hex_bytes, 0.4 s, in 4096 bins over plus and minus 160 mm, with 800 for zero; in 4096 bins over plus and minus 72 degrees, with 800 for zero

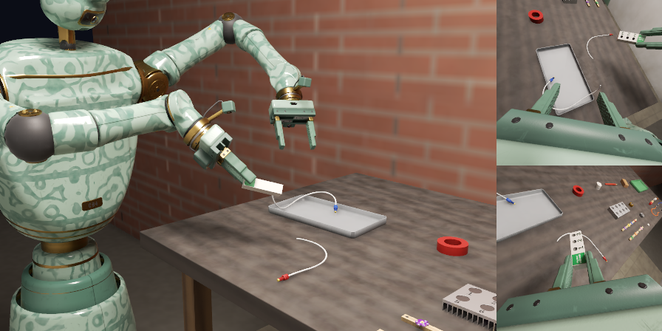R -5 289 1042, 72 65 -24, 17 -50 -85, 24. L 120 269 1296, 9 74 -67, -98 -6 -20, 70. Camera 436, 0 24 97, 100 1 0

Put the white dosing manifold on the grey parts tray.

7EA7DF7DB8028557D7FFF83F84B8227F08108785D0
